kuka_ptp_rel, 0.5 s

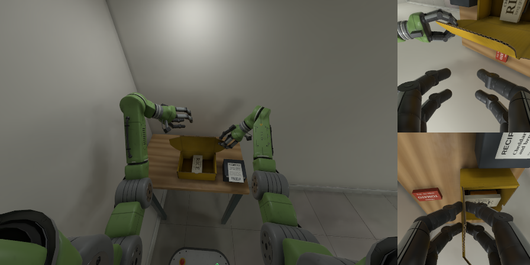R joints 5 27 41 44 162 144 -48, 621 -100 1033, -1 59 -81, -100 0 1, 0, tips 18 -6 146, 18 6 146, -18 5 146, -18 -8 145. L joints 9 10 59 66 91 -127 -23, 630 100 1185, 45 -65 -61, 8 71 -69, 38, tips 19 27 147, 18 -27 147, -18 -26 147, -18 27 147. Torso joints 754. Base. Camera 118 5 1604, 72 4 -70, 6 -100 0

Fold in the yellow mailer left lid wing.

R: PTP_REL {A1 0.00, A2 -0.22, A3 0.22, A4 0.15, A5 -0.11, A6 0.17, A7 -0.06}
L: PTP_REL {A1 2.56, A2 20.78, A3 -15.30, A4 -16.07, A5 10.64, A6 -16.01, A7 -43.27}
L: GRIP(38.8)
